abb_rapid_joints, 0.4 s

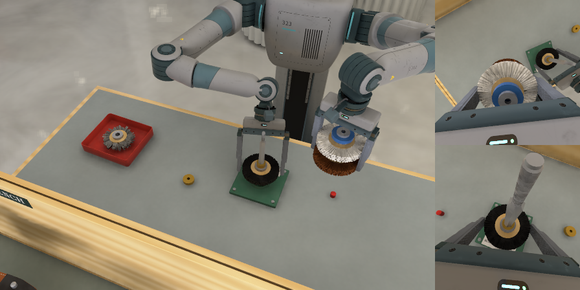R joints 92 23 -93 116 -122 83 -95, 635 -10 74, 52 10 -85, 19 -98 -1, 128. L joints 119 25 -103 66 114 -100 21, 704 201 299, 0 0 -100, -32 -95 0, 116. Torso joints 606. Base. Camera 1433 152 1082, -63 -24 -74, -33 94 -3
T_ROB_R: MoveAbsJ [92.2,22.8,-93.5,115.6,-121.5,82.7,-95.0], vmax, fine, tool0;
T_ROB_R: g_MoveTo 127.7;
T_ROB_L: MoveAbsJ [118.7,24.7,-103.0,65.7,113.8,-100.2,21.3], vmax, fine, tool0;
T_ROB_L: g_MoveTo 115.7;
Set_torso [606.2];
Set_base [0.0,0.0,0.0];

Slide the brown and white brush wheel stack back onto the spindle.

T_ROB_R: MoveAbsJ [95.8,23.5,-90.9,120.0,-117.1,86.1,-92.9], vmax, fine, tool0;
T_ROB_L: MoveAbsJ [119.0,24.7,-102.9,65.7,113.9,-100.4,21.4], vmax, fine, tool0;
T_ROB_L: g_MoveTo 108.7;
Set_base [0.0,0.1,0.0];
